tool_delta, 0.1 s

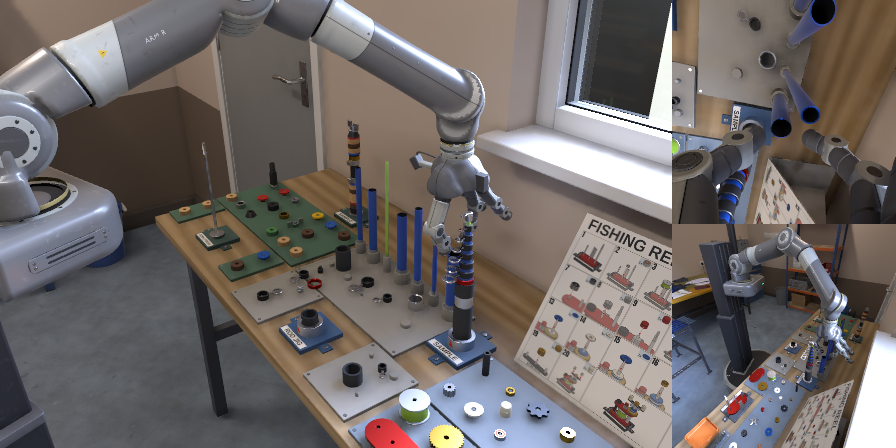R 203 580 1034, 3 100 3, 74 -5 67, 37, tips 0 -31 176, 30 123 159, 0 29 178, -30 123 159. Base. Camera 763, -2 46 89, 100 4 0

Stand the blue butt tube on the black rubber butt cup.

R500498514500500500501t500500500i500502498m500500500r500502498 B500500500
